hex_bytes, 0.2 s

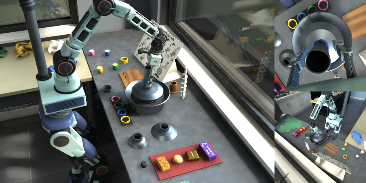R 59 1019 1414, -21 98 -3, -12 0 99, 80. Base. Camera 1971, 0 62 79, 100 0 0

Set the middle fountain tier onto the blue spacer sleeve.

7FB8067268008008006B5800800800
